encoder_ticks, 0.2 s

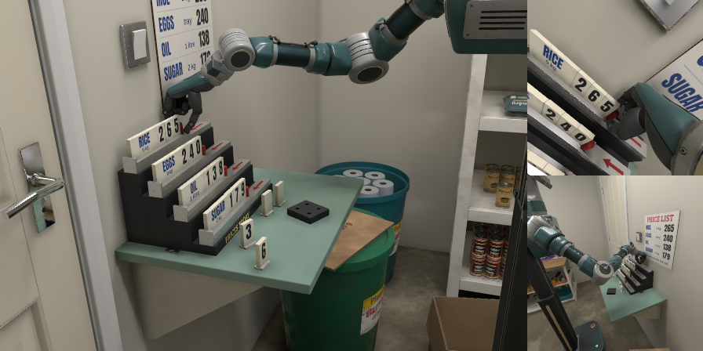R joints 41 28 -46 88 20 -61 38, 666 -91 994, 18 3 -98, 98 11 18, 8, tips 15 32 123, 15 67 125, 7 43 66, -10 42 58, -21 40 53. Torso joints 843. Base. Camera 128 951 1331, 29 -88 -37, -95 -30 -4
2516,2364,1526,3053,2274,1357,2477,8,15,32,123,15,67,125,7,43,66,-10,42,58,-21,40,53,843,0,0,2048

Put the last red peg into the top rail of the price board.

2523,2365,1531,3065,2281,1339,2477,18,15,23,125,15,66,126,7,44,70,-10,41,63,-21,40,57,843,0,0,2048
